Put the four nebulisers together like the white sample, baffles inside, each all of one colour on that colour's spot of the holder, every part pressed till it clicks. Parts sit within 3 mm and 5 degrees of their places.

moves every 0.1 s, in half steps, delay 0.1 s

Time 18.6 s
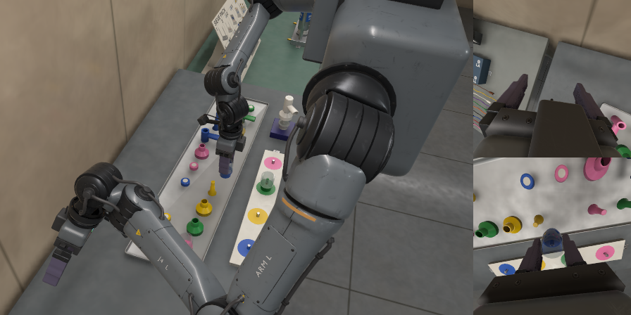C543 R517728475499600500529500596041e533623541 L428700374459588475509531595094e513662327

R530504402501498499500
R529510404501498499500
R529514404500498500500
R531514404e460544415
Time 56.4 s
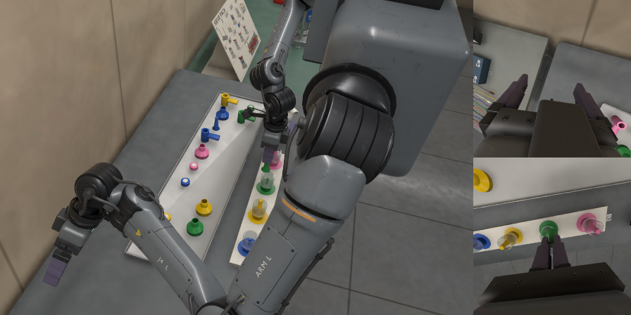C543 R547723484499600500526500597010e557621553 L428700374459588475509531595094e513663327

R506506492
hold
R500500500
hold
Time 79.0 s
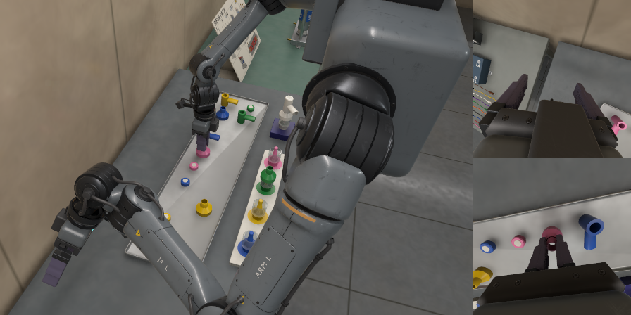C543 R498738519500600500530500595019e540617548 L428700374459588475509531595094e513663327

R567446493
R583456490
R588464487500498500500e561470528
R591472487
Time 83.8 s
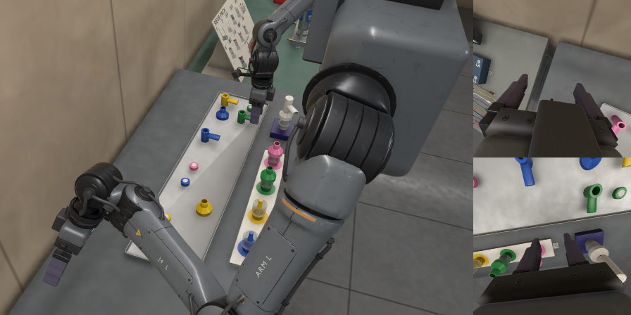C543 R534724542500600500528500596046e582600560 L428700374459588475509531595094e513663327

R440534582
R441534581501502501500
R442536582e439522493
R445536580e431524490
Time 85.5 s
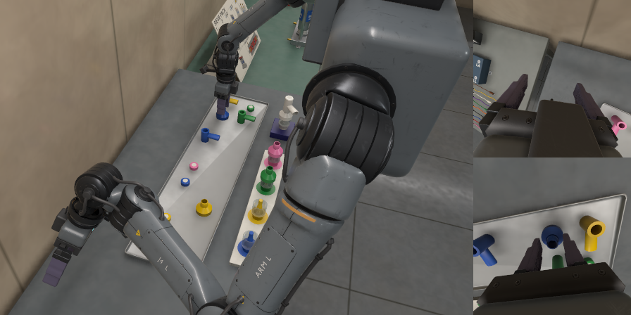C543 R512745573500600500530500595028e554616554 L428700374459588475509531595094e513663327

R500502500
hold
hold
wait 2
R502476487
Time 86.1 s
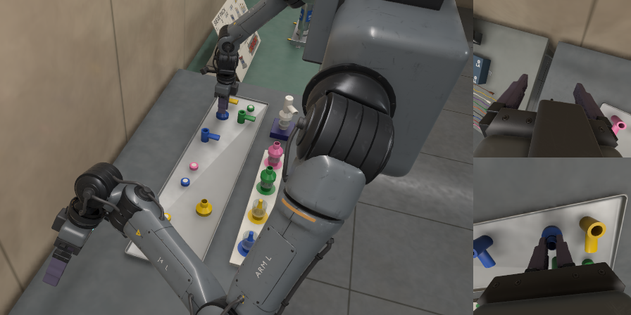C543 R512745574500600500530500595019e554616554 L428700374459588475509531595094e513663327

R504450472
R508440449
R512448421499500499500
R513462402
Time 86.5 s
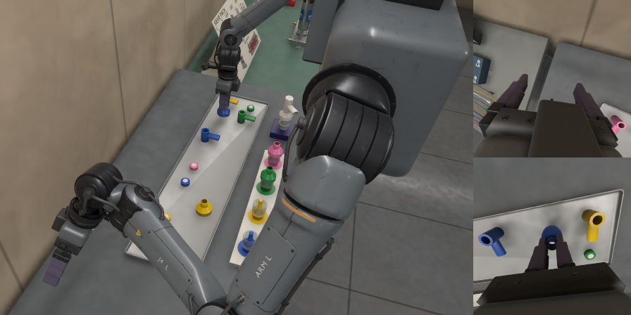C543 R513733562499600500530500596019e563608558 L428700374459588475509531595094e513663327

R513474396499498499500
R513482396
R516486396
R515488395e490502498
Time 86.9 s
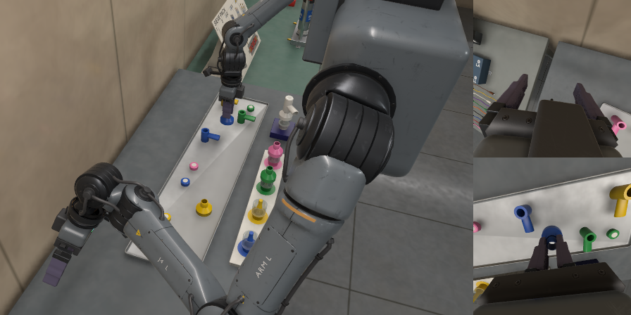C543 R516729540500600500529500596019e566607559 L428700374459588475509531595094e513663327

R515488395e480504496
R513488396500498500500e475512493
R515490395e468516491
R516490393
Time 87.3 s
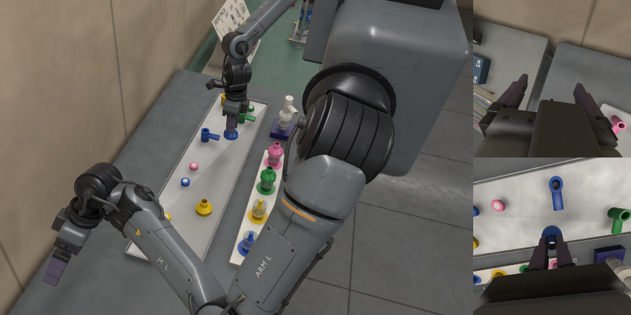C543 R520726516500600500528500596019e560609557 L428700374459588475509531595094e513663327

R515490395
R515490395
R515488395
R515488395e428536460
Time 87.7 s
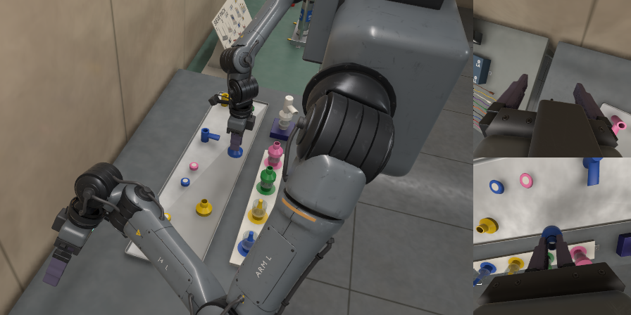C543 R523724496500600500528500596019e549616552 L428700374459588475509531595094e513663327

R513488396500498500500e420536451
R513488396e418540440
R515490395e417542430
R516490393
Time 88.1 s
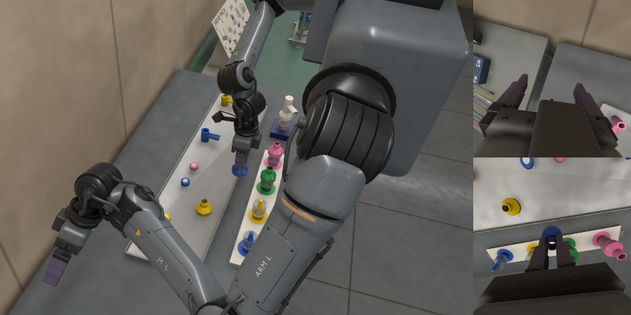C543 R526721473500600500527500596019e531625539 L428700374459588475509531595094e513663327

R516488393e411532402
R513488393500498500500e396504383
R512490394e396484368
R513494396e416484363
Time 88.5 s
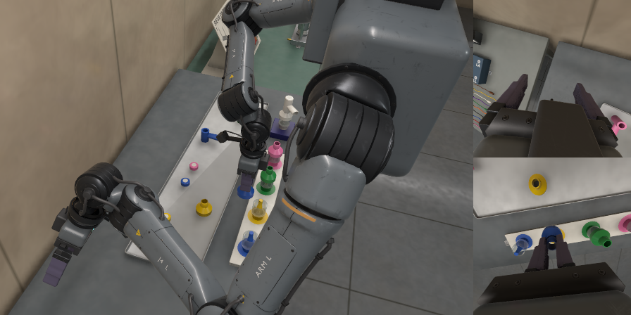C543 R529719449499600500526500597019e510627514 L428700374459588475509531595094e513662327

R517498397e436484361
R515506413e463496388
R510512431
R508516458
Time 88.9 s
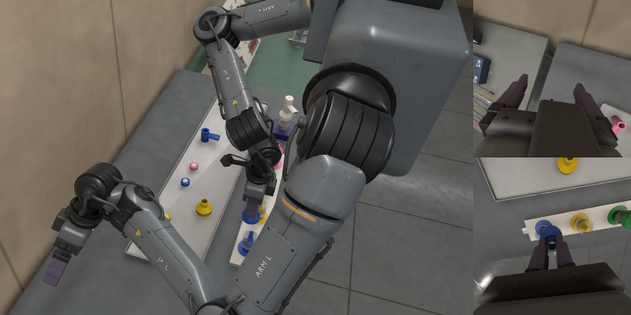C543 R532720427499600501526500596019e501627489 L428700374459588475509531595094e513663327

R502518479
R500512494
hold
hold
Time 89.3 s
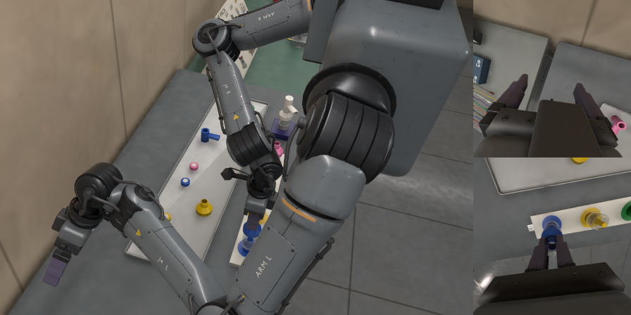C543 R532722424499600500526500596020e502629486 L428700374459588475509531595094e513663327

hold
R499512499
R499524499
R500526500
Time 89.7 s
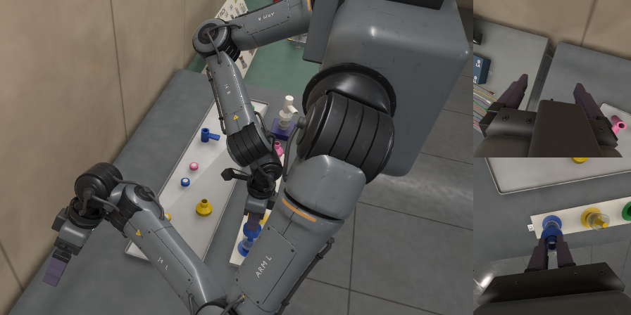C543 R532725424500600500526500596021e502630486 L428700374459588475509531595094e513663327

R500520500
R500518500
R500516500
R500516500
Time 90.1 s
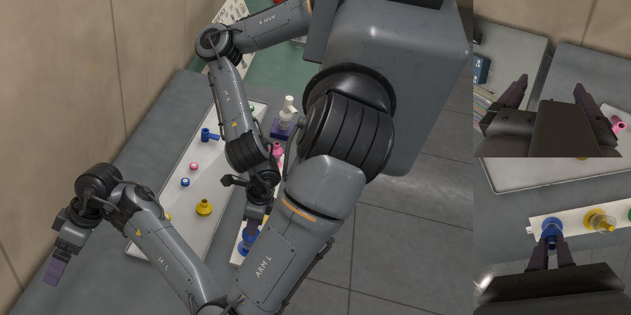C543 R532729424500600500526500597021e504632486 L428700374459588475509531595094e513663327

R500514500
R500512500
R500516500
hold
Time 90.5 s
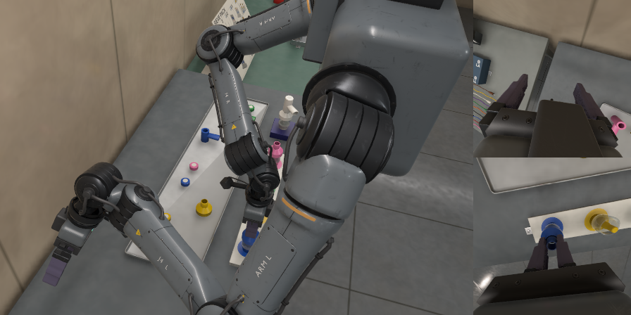C543 R532730424500600500526500597021e504633486 L428700374459588475509531595094e513663327

hold
hold
R500508500500500500525
R500502500
hold
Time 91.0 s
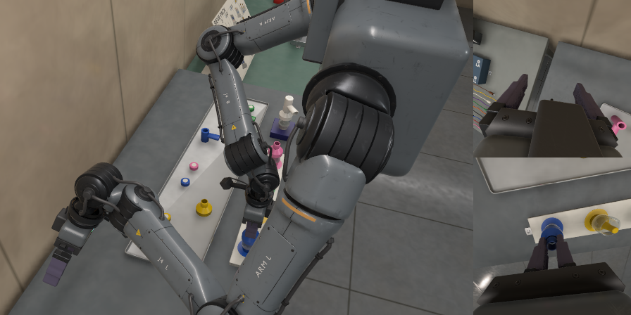C543 R532730424500600500526500597027e504633486 L428700374459588475509531595094e513663327

R500500500
hold
hold
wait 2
R496476504
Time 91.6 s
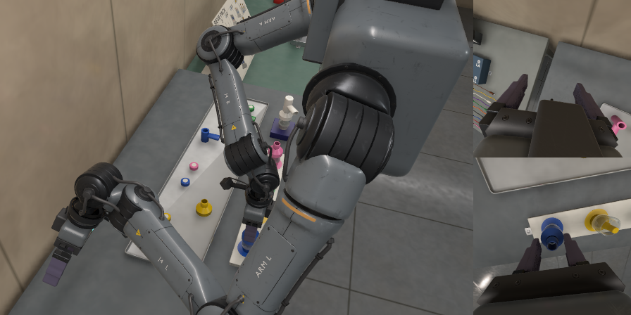C543 R532730424500600500526500597046e504633486 L428700374459588475509531595094e513663327

R490452512
R467456532
R449474551500502500500
R440498562
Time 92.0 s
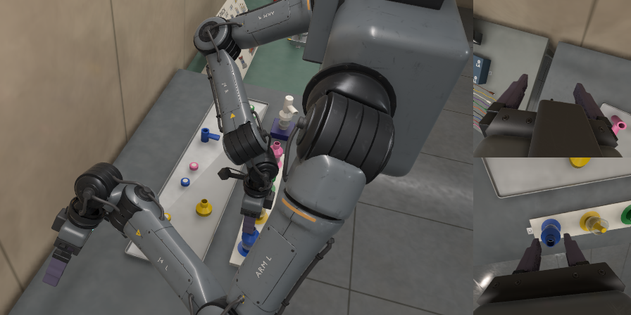C543 R527723429499600500526500596046e502626495 L428700374459588475509531595094e513663327

R439520564500502500500e510474570
R440534562e513482561
R439540561500502500500e517490555
R442542561e519494548
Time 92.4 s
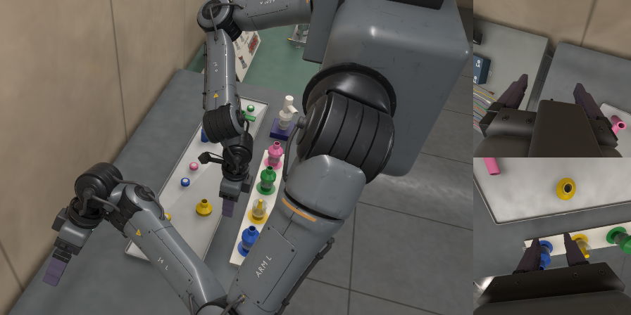C543 R514727443499600500528500596046e505622509 L428700374459588475509531595094e513663327

R443542560500502500500e517496539
R451538550e514500528
R460530539e511500517
R475522526
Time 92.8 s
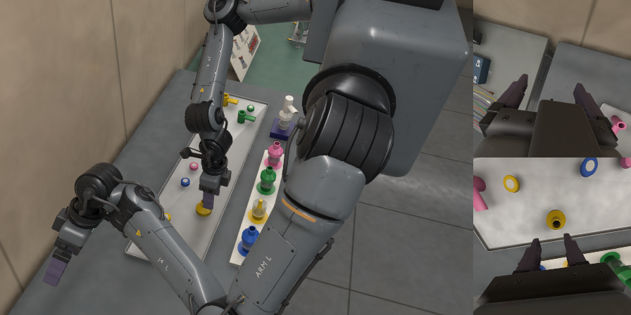C543 R502736455500600500529500596046e508621515 L428700374459588475509531595094e513662327

R487516515500502500500
R495508507
hold
hold
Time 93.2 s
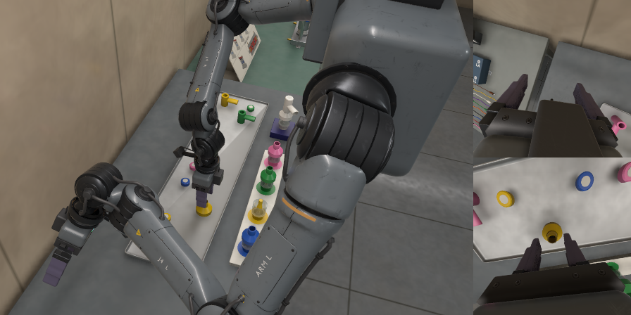C543 R500739458500600500530500595046e508622515 L428700374459588475509531595094e513662327

hold
R499520499500500500460
R499538499500500500460
R501532499500500500460
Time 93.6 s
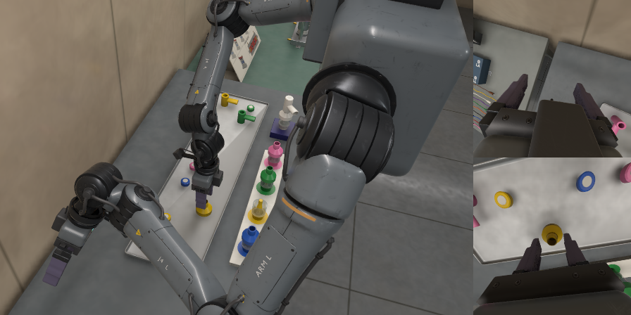C543 R499743458500600500530500595046e509625514 L428700374459588475509531595094e513662327

R500516500
R499504501500500500464
hold
hold
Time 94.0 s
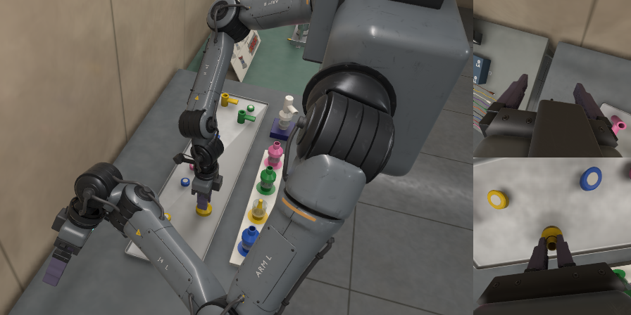C543 R499745458500600500530500596020e509626513 L428700374459588475509531595094e513662327

hold
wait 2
R517480498
R538460495
R560450494500498500500
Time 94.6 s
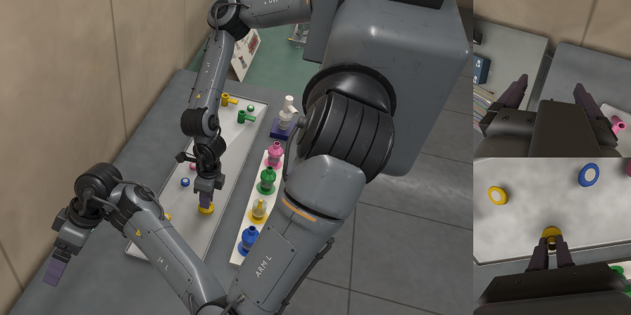C543 R503740457500600500530500595019e509624516 L428700374459588475509531595094e513662327

R574446492e502480520
R581444491500498500500e499482514
R583446490500496500500
R585450490
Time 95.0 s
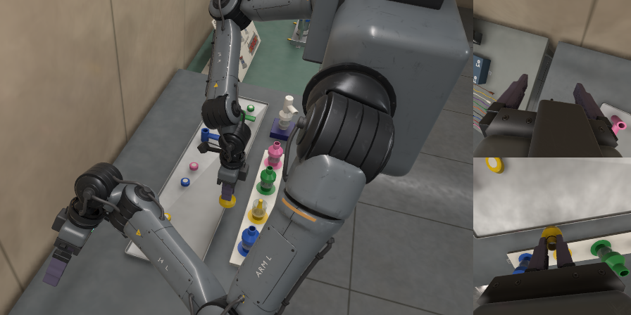C543 R521728455499600500527500596019e510621519 L428700374459588475509531595094e513663327

R584454491501498499500
R575468491501498499500
R563482492
R541500495500498500500
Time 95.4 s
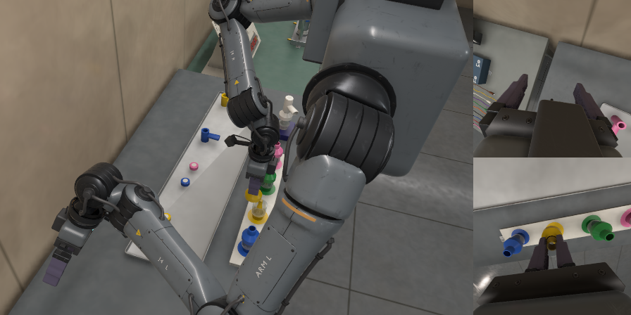C543 R537721453500600500526500596019e510623517 L428700374459588475509531595094e513663327

R520510498
R507510499
hold
R499500501
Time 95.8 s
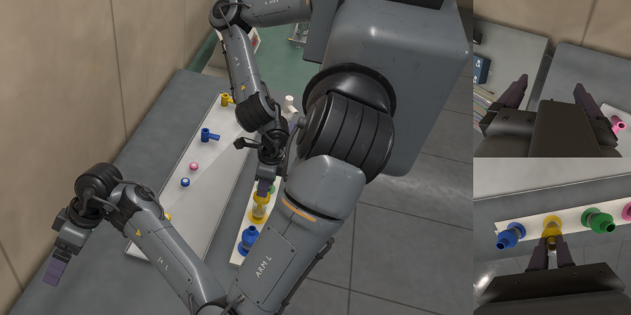C543 R540722453500600500526500597020e510625516 L428700374459588475509531595094e513663327

hold
hold
hold
R500514500e511514506
R500526500e523528514
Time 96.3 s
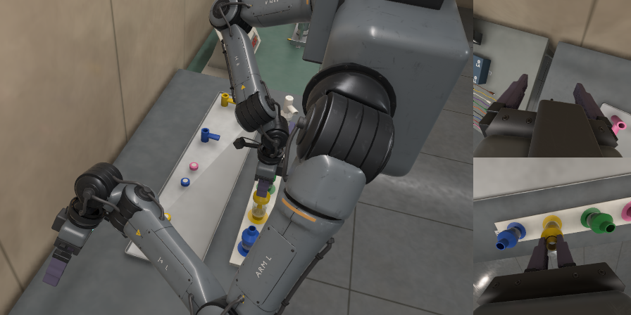C543 R540723453500600500526500597021e511626517 L428700374459588475509531595094e513663327

R500526500e522524512
R500520500e514514506
R500518500
R500516500
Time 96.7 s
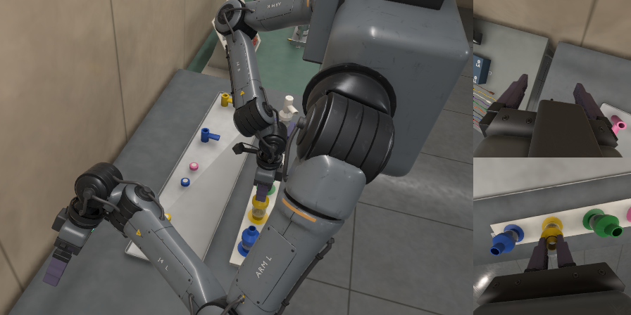C543 R540728453500600500526500597021e515630518 L428700374459588475509531595094e513663327

R500516500
R500516500
R500512500
R500514500
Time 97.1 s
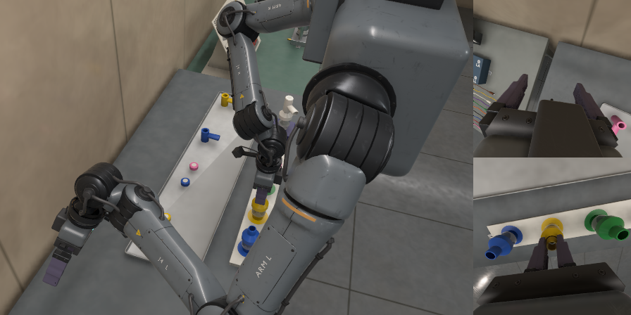C543 R540730453500600500525500597021e515631519 L428700374459588475509531595094e513663327

hold
R500514500
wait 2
R500508500500500500525
R500502500
hold
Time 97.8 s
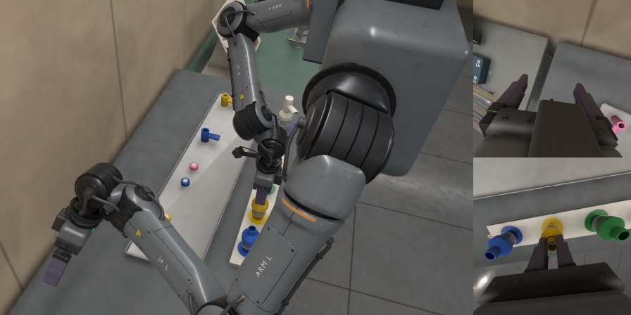C543 R540731453500600500525500597021e516631519 L428700374459588475509531595094e513663327

hold
R500500500
hold
hold
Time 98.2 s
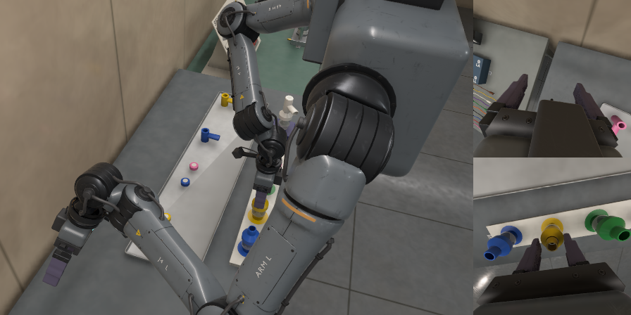C543 R540731453500600500525500597046e516631519 L428700374459588475509531595094e513663327

hold
R500472503500500500507
R495442510
R483428529
R474432551501498499500
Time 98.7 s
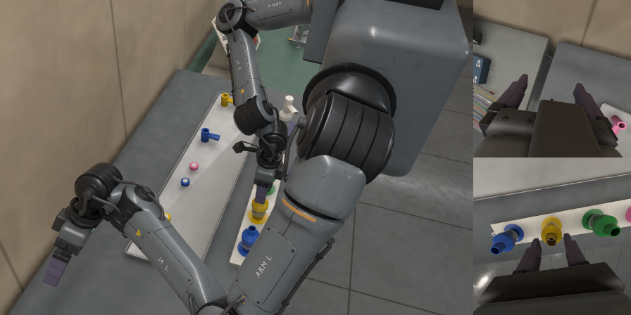C543 R539722455499600500525500597048e514625522 L428700374459588475509531595094e513663327

R464462573
R456498586500496500500
R455518590
R453524588500498500500e584478575
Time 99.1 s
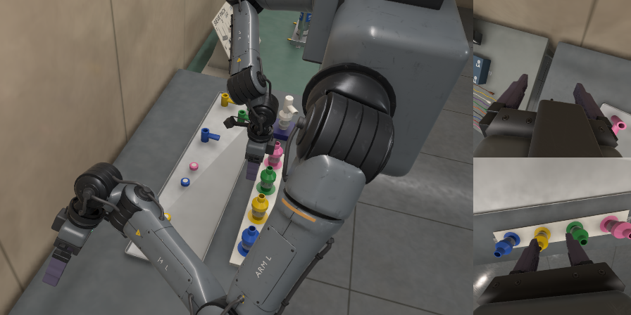C543 R529717474500600500523500597053e526613540 L428700374459588475509531595094e513663327

R452528590500498500500
R455530593500498500500
R453528591500496500500
R455528590
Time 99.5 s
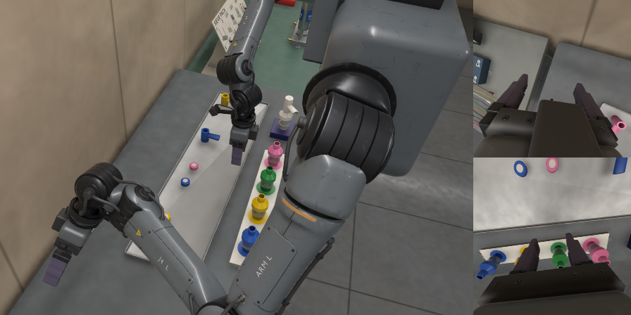C543 R519723494500600500521500598053e540609550 L428700374459588475509531595094e513663327

R453528588499498501500
R453528588500498503500
R453528591501498501500
R455528590500498500500
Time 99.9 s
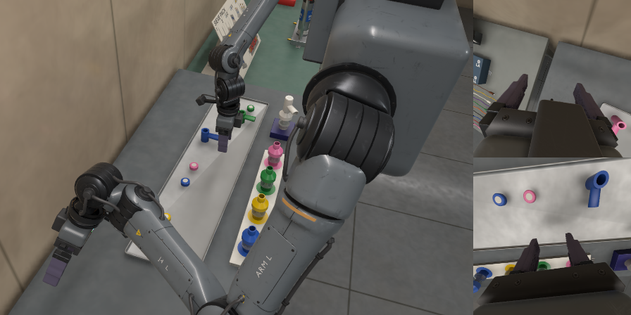C543 R510729511500600500520500598053e545608553 L428700374459588475509531595094e513663327

R453526588500496500500e503506500
R455526587e500512497
R463526575500498500500
R468524559
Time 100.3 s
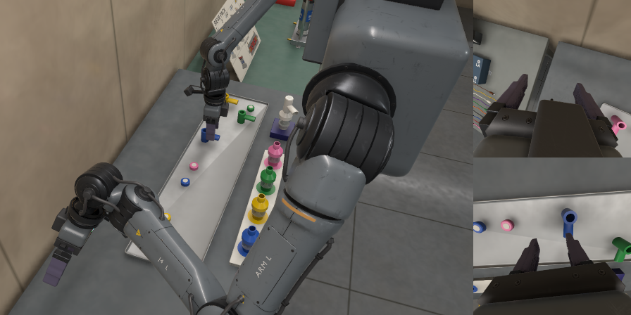C543 R500736532500600500517500598053e545610552 L428700374459588475509531595094e513663327

R478518539
R488514522
R495508510
R500502503
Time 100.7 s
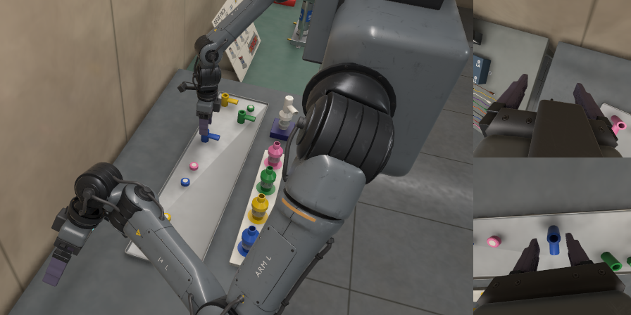C543 R496739538500600500517500598053e543612551 L428700374459588475509531595094e513663327

hold
hold
R500524500500500500460
R500546500500500500460
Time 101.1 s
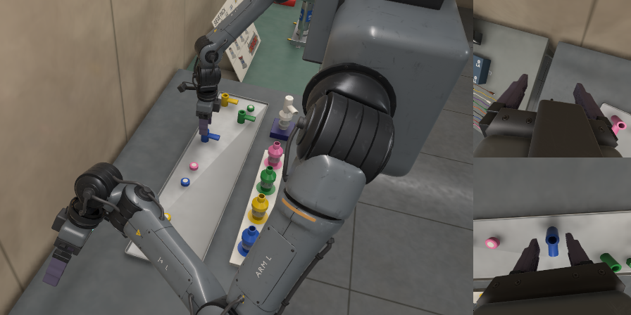C543 R496742539500600500517500598053e542613550 L428700374459588475509531595094e513663327

R503540497500498500460
R500520500
hold
R500502500500502500462
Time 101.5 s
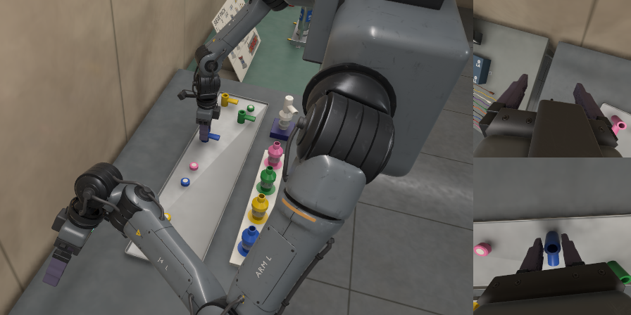C543 R496746538500600500517500599028e540617548 L428700374459588475509531595094e513663327

hold
hold
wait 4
R503472489
R508446473
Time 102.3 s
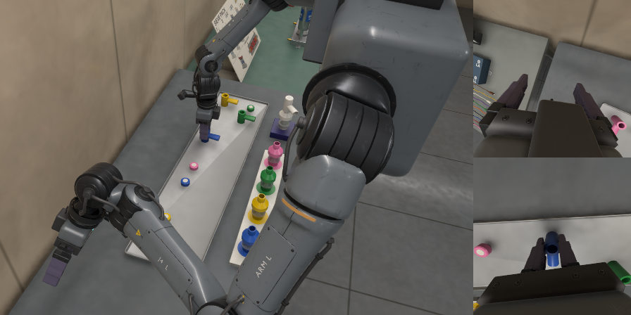C543 R497746538500600500517500598028e541615549 L428700374459588475509531595094e513663327

R515440448500498500500
R525448420
R530460405e501486504
R530470399500498500500e489494497
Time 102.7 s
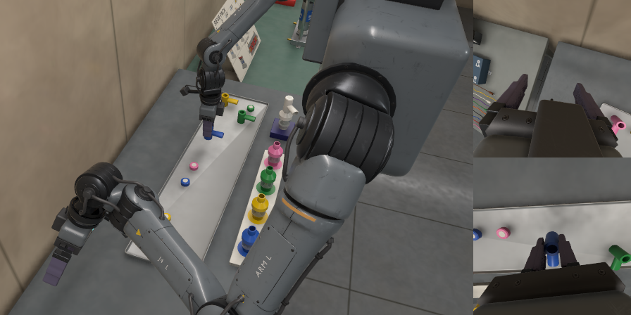C543 R501733524500600500517500599028e545610552 L428700374459588475509531595094e513663327

R532478398e481504491
R532484395e472512485
R533486394
R532486395
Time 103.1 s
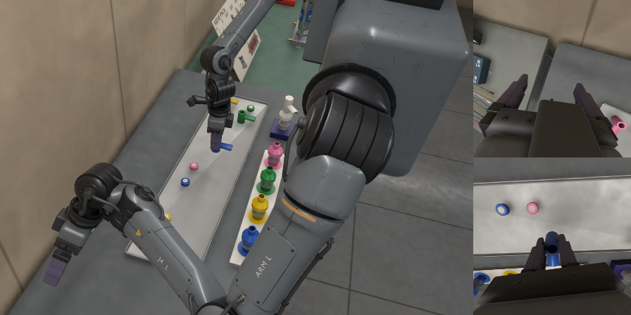C543 R508729502500600500516500599028e539612549 L428700374459588475509531595094e513663327

R532486398500498500500
R533486397
R535486395499498499500
R532486395e438530438
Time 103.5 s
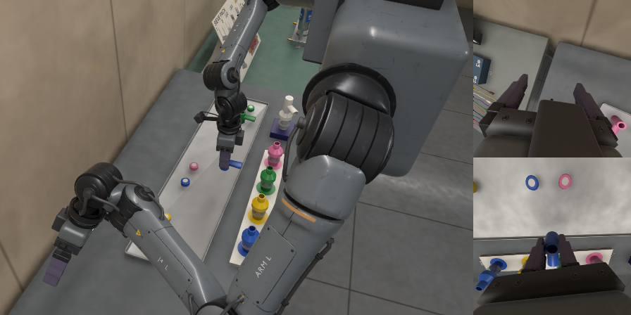C543 R516725476500600500514500599028e528619540 L428700374459588475509531595094e513663327

R532486395e434530425
R532486398500498500500e437532416
R533486397
R533486397
